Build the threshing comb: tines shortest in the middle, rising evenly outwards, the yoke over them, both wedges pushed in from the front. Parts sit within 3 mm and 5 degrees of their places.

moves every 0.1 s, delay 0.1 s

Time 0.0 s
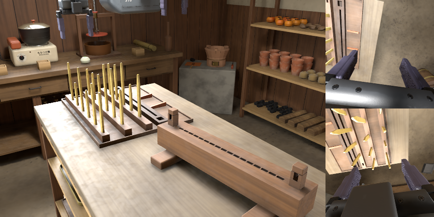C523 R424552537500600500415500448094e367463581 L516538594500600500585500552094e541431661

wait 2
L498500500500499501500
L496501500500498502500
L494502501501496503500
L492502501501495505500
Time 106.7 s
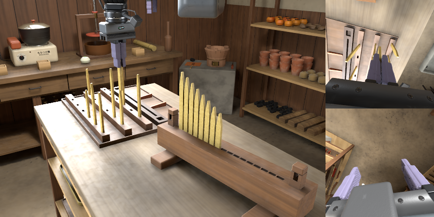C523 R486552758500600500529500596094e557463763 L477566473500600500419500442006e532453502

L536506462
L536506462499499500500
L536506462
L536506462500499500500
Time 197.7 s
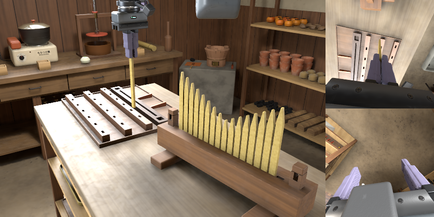C523 R474552732500600500508500600094e543463752 L484557474500600501417501445006e553460483

L533498459499499500500e524496504
L533499459499498500500
L533499459
L533498459500499500500
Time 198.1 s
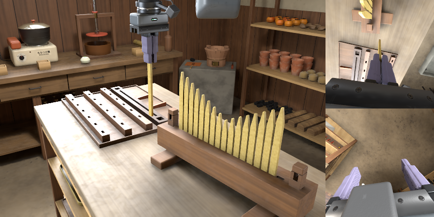C523 R474552732500600500508500600094e543463752 L499557456500600500418500443006e562458486

L533497460500499500500
L533498460500498500500
L533498459
L533498459499499500500
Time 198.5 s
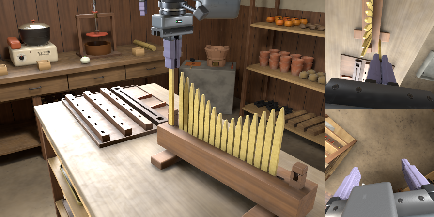C523 R474552732500600500508500600094e543463752 L514556438500600501419500441006e565457487

L533499459499499500500
L533499460
L532498460500498499500
L532498459
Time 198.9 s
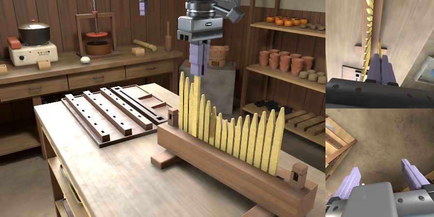C523 R474552732500600500508500600094e543463752 L529555420500600501420501440006e562460485

L533499459499499500500e485511492
L533498460499498500500e484514491
L533498460
L533499459499499500500
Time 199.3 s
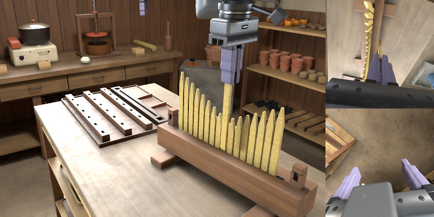C523 R474552732500600500508500600094e543463752 L544554402500600501421500438006e555467480

L533499460499498500500
L529499467
L526499475
L525500481500499500500e504536492
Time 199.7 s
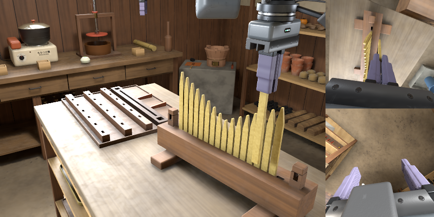C523 R474552732500600500508500600094e543463752 L557554388500600500422500437006e550485473

L526503493e513511498
L526507504499499500500
L521513508
L512518509500499499500
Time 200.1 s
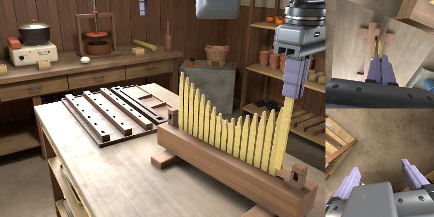C523 R474552732500600500508500600094e543463752 L568557388499600500423499436006e556485474

L505514506
hold
L500500500
hold
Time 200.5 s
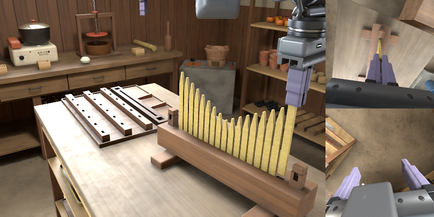C523 R474552732500600500508500600094e543463752 L569560389500600500424500435006e557485474

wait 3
L500502499
L499504499
L499505500
L500505500
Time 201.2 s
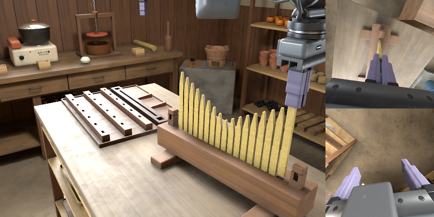C523 R474552732500600500508500600094e543463752 L569562389500600500424500435006e557486474

L500506500
L500507500
hold
hold
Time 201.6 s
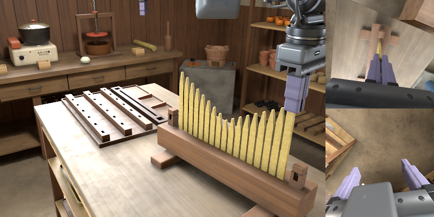C523 R474552732500600500508500600094e543463752 L569564389500600500424500435006e557487473

hold
L500509500
L500517500
L499517500
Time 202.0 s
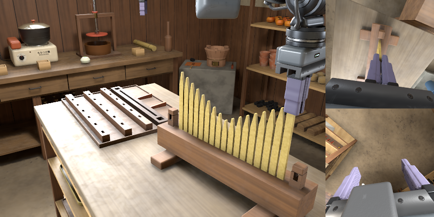C523 R474552732500600500508500600094e543463752 L569567389500600500424500435006e557489473

L500512499500500500514
L500507500
hold
hold
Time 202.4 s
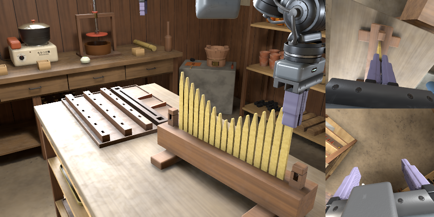C523 R474552732500600500508500600094e543463752 L569572389500600500424500435006e557491473

hold
hold
hold
hold
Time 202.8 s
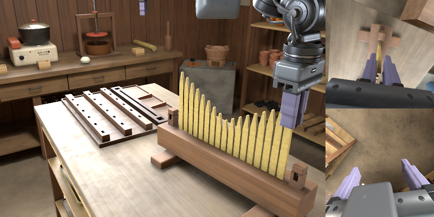C523 R474552732500600500508500600094e543463752 L569572389500600500424500435020e557491473

L500497500500500500540
L500485500
L500473500
L497469503
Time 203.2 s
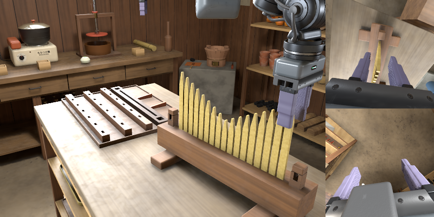C523 R474552733500600500508500600094e543463752 L569567389500600500424501435055e557487473

L491473509
L479484519
L468495528
L462500535
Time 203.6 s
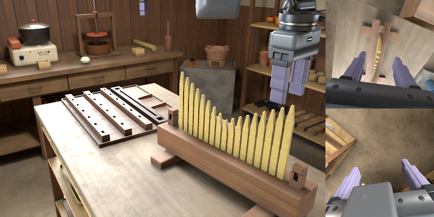C523 R474552732500600500508500600094e542463752 L562558395500600500424500435060e558472478

L461501538
L462501540
L463501541
L464501541
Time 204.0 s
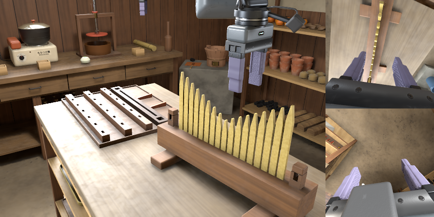C523 R474552732500600500508500600094e543463752 L543558414501600500424500436060e564460485

L465502542
L466502544
L468502545
L470502545
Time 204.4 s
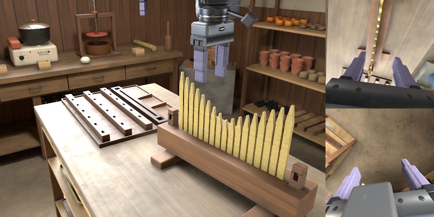C523 R474552732500600500508500600094e543463752 L527559434501600500424500435060e569455489

L470502546
L472504548
L475507548
L476510548
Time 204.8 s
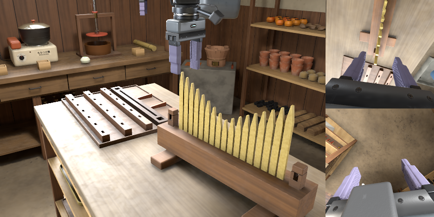C523 R474552732500600500508500600094e543463752 L516560452501600500424500435060e571455490

L477511548
L479512549
L481512549
L483510544
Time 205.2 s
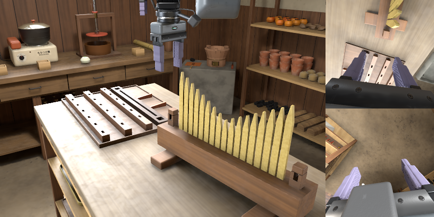C523 R474552732500600500508500600094e543463752 L506565474500600500424500435060e568458487

L486508535
L492505520
hold
hold
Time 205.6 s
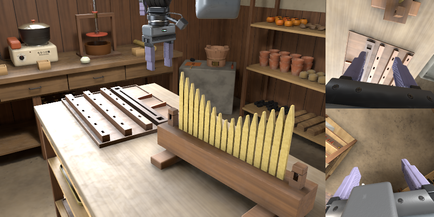C523 R474552732500600500508500600094e543463752 L501568486500600500424500435060e565460485

L501499499500500501500
hold
L500500500
hold
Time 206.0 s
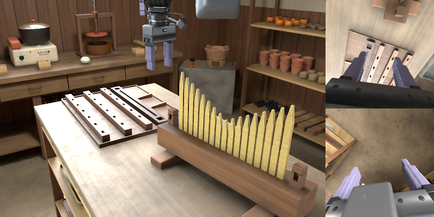C523 R474552732500600500508500600094e543463752 L501568486500600500424500435060e566460485

hold
hold
L499501500
hold
L500500500
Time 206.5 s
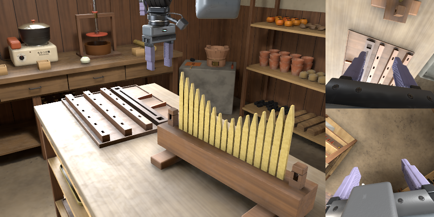C523 R474552732500600500508500600094e543463752 L501568486500600500424500435060e565460485

hold
hold
B499496495
B496484482
B492469466
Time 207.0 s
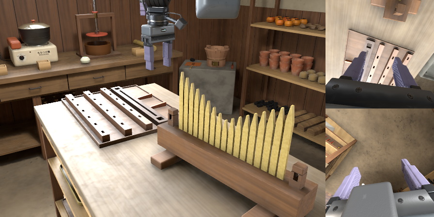C523 R479552740500600500512500599094e547463756 L497567492499600500421500438060e563460488

B489460456
B488459456
B491468465
B496484481
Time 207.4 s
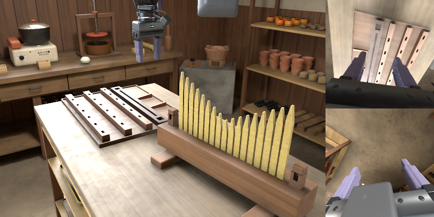C523 R500552764500600500523500597094e571463773 L490568516500600500415500448060e553460505

hold
hold
hold
hold
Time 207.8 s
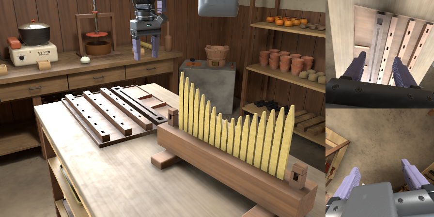C523 R501552764500600500524500597094e572463773 L489568517500600500414500448060e553460506

hold
L496504510
L490508521
L485512530
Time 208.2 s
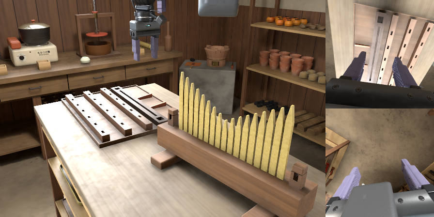C523 R501552764500600500524500597094e572463773 L487570521500600500414500448060e549463504

L483514536
L483514539
L483514537
L486511530
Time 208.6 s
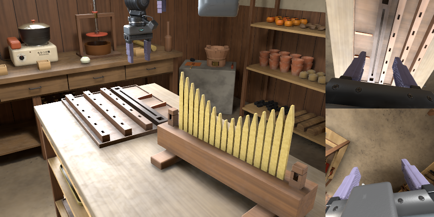C523 R501552765500600500524500597094e572463773 L479576537500600500414500448060e534475500

L490508521e477524498
L495505510e487508501
Le494498502
Le498496502
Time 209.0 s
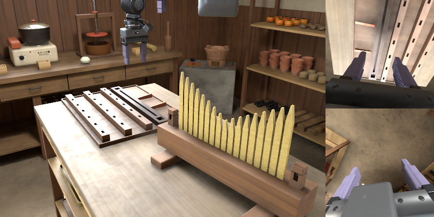C523 R501552765500600500524500597094e572463773 L476578543500600500415500448060e528481499

L499500500500500500500e499497501
hold
hold
hold
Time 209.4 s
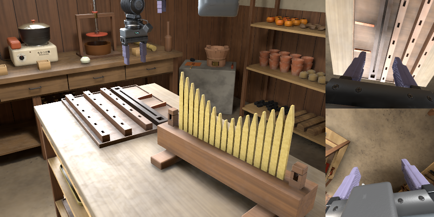C523 R501552765500600500524500597094e572463773 L476578543500600500415500448060e527480500

hold
hold
L501500500
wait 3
L500512500
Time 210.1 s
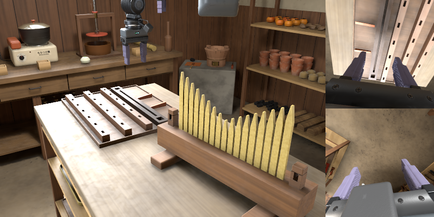C523 R501552765500600500524500597094e572463773 L476579543500600500415500448060e528480500

L500527500
L500539500
L500545500
L500548500
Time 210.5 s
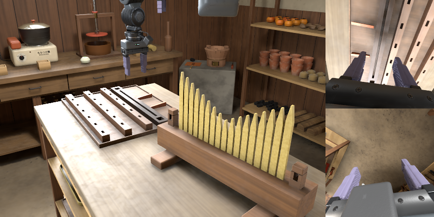C523 R501552765500600500524500597094e572463773 L476597543500600500415500448060e523491498

L500549500
L500549500
L500545500500500500492
L501535500
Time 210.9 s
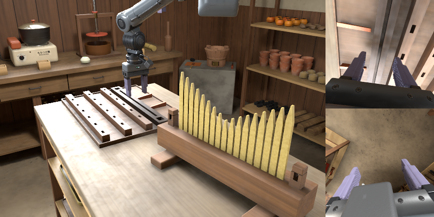C523 R501552765500600500524500597094e572463773 L476618543501600500415501448060e521509498

L500523500
L500511500
L500503500
hold
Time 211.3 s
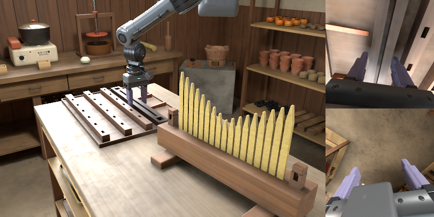C523 R501552765500600500524500597094e572463773 L476622543500600500414500448052e521514499

L500500500500500500460
L500499500500500500460
L500499500500500500490
L500500500500500500490
L500500500500500500490
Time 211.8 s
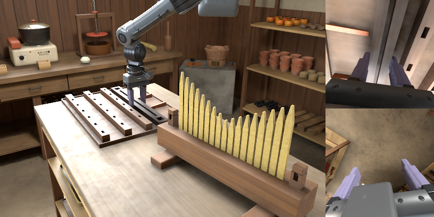C523 R501552765500600500524500597094e572463773 L476622543500600500414500448044e521514499

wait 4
L499485500
L499469500
L499456498
L501449497
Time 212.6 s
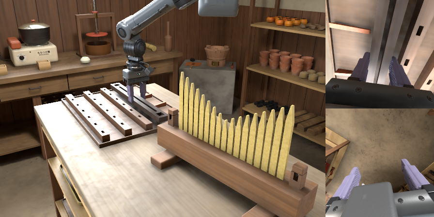C523 R501552765500600500524500597094e572463773 L476610543500600500415500448044e521504498

L505447490500499500500
L508450481
L511455473
L513458467500499500500
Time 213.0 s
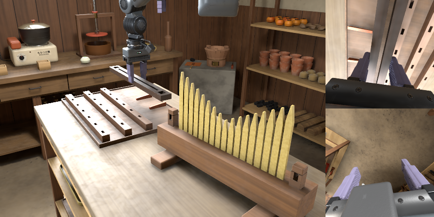C523 R501552765500600500524500597094e572463773 L480589535500600500415500447044e529475501

L513460465
L512461464500499500500
L512461463500498499500
L511461463
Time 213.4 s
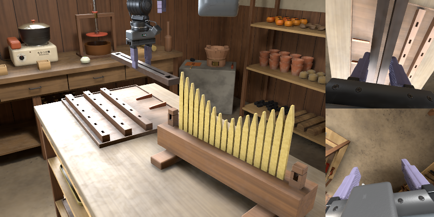C523 R501552765500600500524500597094e572463773 L485573522500600500416500446044e545456508

L512462462500499500500
L513465460e531493508
L515475455499498500500e528507498
L517487452e520509496
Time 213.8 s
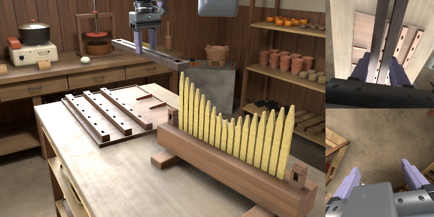C523 R501552765500600500524500597094e572463773 L491557504500600500417500445044e559452512

L519495450500498500500e511504499
L520498449500498500500e505501501
L522499450499498500500
L523499451499498500500
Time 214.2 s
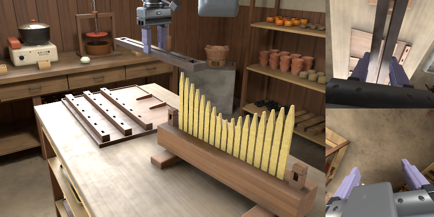C523 R501552765500600500524500597094e572463773 L501555479500600501419500442044e562454512

L525499451499498499500
L526499452499498499500
L527499453499498500500
L529499454499498500500
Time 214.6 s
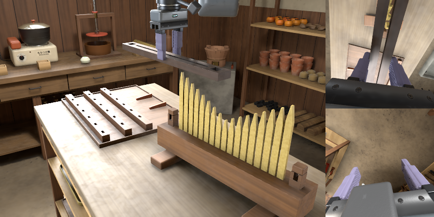C523 R501552765500600500524500597094e572463773 L513555458500600500420500440044e560455510

L531500455500498500500
L531500456500498500500
L532499457499498500500
L534499457
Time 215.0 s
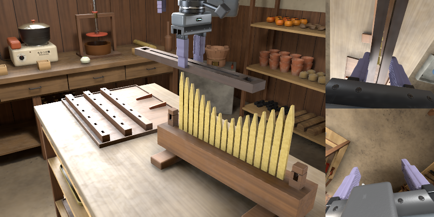C523 R501552765500600500524500597094e572463773 L527555438500600501422500438044e557460507

L535499458499498499500
L534499461
L528500468499498500500
L520500477
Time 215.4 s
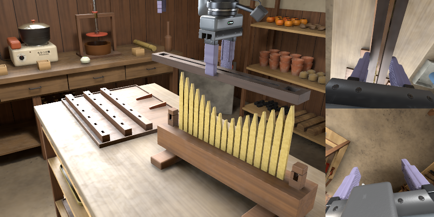C523 R501552765500600500524500597094e572463773 L542555422500600500423500436044e551469501

L510500488
L502501496
hold
hold
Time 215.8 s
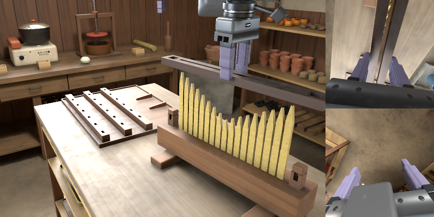C523 R501552765500600500524500597094e572463773 L544556419500600500424500435044e550472500

hold
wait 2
L500500500
L500503500501500500500
L500506500
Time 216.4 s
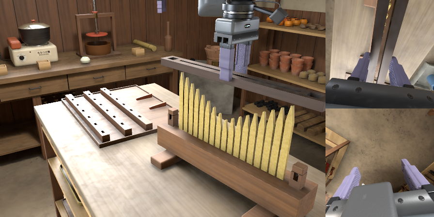C523 R501552765500600500524500597094e572463773 L544557419500600501424500435044e550473500

L500509500
L500512500
L499514500
L500517500
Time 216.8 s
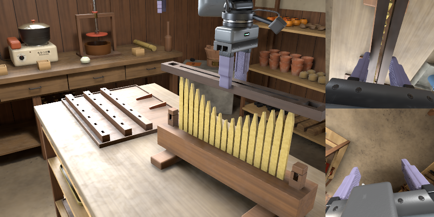C523 R501552765500600500524500597094e572463773 L544563419500600501424500435044e550476499

L500520500
L500529500
L500538500
L500539500
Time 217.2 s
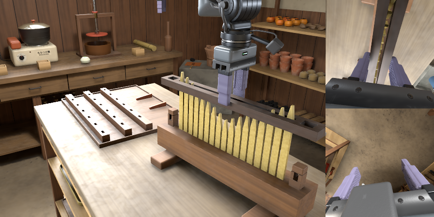C523 R501552765500600500524500597094e572463773 L544575419500600501424500435044e551483497

L500536500
L500527500
L500518500
L500512499
